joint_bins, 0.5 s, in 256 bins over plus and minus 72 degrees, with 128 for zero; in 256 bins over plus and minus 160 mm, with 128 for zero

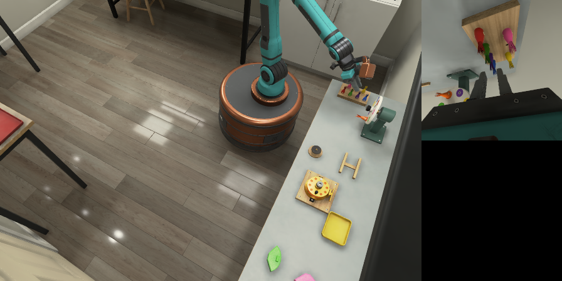R joints 28 -21 132 27 32 -39, 522 -182 888, 66 -8 -75, 12 99 1, 24. Base. Camera 330 -1342 1952, -26 46 -85, 89 45 -3

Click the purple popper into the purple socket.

128 129 129 129 127 127 56 128 128 128
